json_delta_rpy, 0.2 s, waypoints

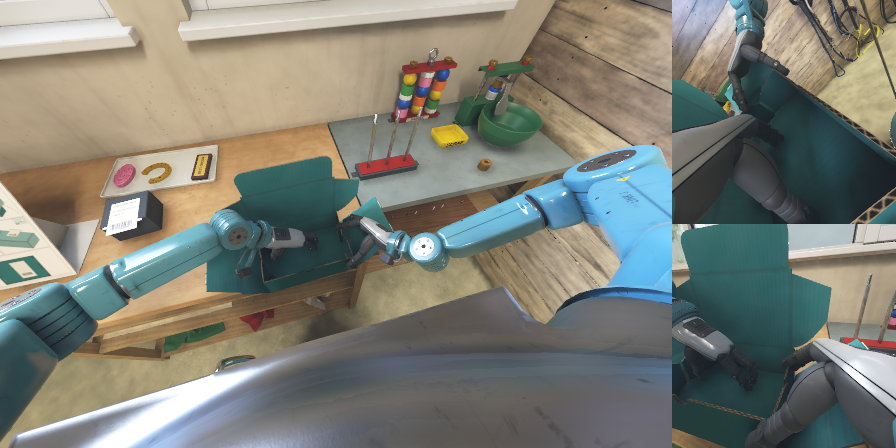R 373 -122 64, 12 68 -72, 99 -6 11, 96, tips 19 -13 123, 23 101 126, 2 108 124. L 410 19 15, 12 -1 -99, -5 100 -2, 96, tips 16 11 122, 21 -106 124, 4 -108 125. Base. Head -15 57. Camera 101 -19 609, 52 -14 -84, -27 -96 0

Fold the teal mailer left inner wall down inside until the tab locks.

{"right": {"position": {"x": 4.2, "y": 0.4, "z": -3.8}, "rotation": {"roll": 0.0, "pitch": 0.3, "yaw": 0.3}, "thumb": {"thumb_x": -3.0, "thumb_y": 1.0, "thumb_z": 0.0}, "index": {"index_x": -2.0, "index_y": 5.0, "index_z": -2.0}, "middle": {"middle_x": 2.0, "middle_y": -1.0, "middle_z": 0.1}}, "left": {"position": {"x": -1.6, "y": 5.8, "z": -10.7}, "rotation": {"roll": 1.3, "pitch": 0.8, "yaw": -0.2}, "grip": 0.91, "thumb": {"thumb_x": 0.0, "thumb_y": -3.5, "thumb_z": 0.9}, "index": {"index_x": -0.1, "index_y": -1.0, "index_z": 0.1}, "middle": {"middle_x": 2.0, "middle_y": 11.1, "middle_z": 2.0}}, "base": {"forward": -0.1, "left": -0.2, "turn_left": 0.0}}
